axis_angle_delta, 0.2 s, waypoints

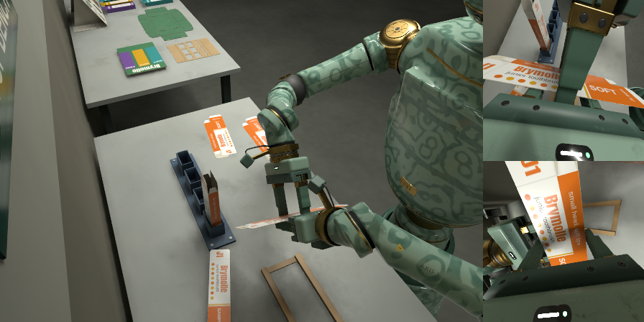R 525 21 232, 14 70 -71, 14 -72 -68, 78. L 528 22 215, 15 -73 -67, -98 -1 -21, 55. Base. Camera 813 419 847, -28 -67 -68, -91 41 -2

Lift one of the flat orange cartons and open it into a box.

right position: -0.1 0.5 -0.5; rotation: 0.54 0.68 0.49 0.4; gripper: 7.5
left position: 0.1 0.7 -0.7; rotation: -0.94 -0.10 -0.32 0.7
base: 0.0 0.0 0.0
